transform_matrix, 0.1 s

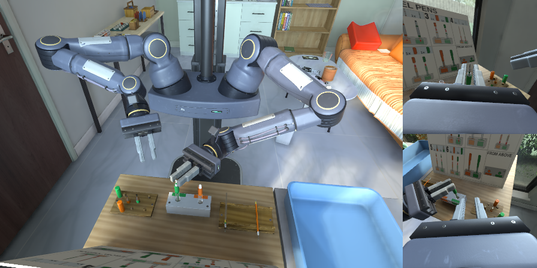R 498 -121 928, 76 35 -55, 42 -91 0, 22. L 551 -25 903, 82 -58 0, -58 -82 0, 15. Base. Camera 968 84 1401, -78 -8 -62, -11 99 0
right matrix: 0.497 0.418 0.760 0.498 0.225 -0.908 0.353 -0.121 0.838 -0.004 -0.546 0.928; gripper: 0.022
left matrix: -0.001 -0.577 0.817 0.551 -0.005 -0.817 -0.577 -0.025 1.000 -0.004 -0.002 0.903; gripper: 0.015
base: 0.000 0.000 0.000

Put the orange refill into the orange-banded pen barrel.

left matrix: -0.001 -0.577 0.817 0.549 -0.005 -0.817 -0.577 -0.023 1.000 -0.004 -0.002 0.903
